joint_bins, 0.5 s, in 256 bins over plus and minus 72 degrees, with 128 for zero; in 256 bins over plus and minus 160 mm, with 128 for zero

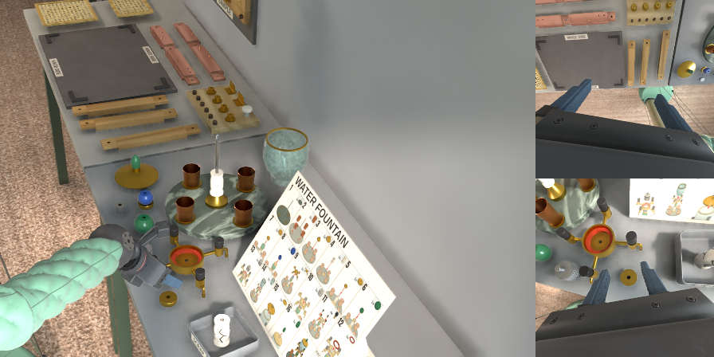R joints 85 70 -116 132 -143 36 -134, 608 -246 78, 49 41 -77, 64 -77 0, 54. L joints -30 87 58 114 100 -116 24, 519 636 477, 0 0 -100, 0 -100 0, 110. Torso joints 719. Base. Camera 631 -1426 1185, 12 80 -58, 99 -11 5

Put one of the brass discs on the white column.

120 125 128 123 116 124 135 125 128 128 128 128 128 128 128 255 129 128 128 128
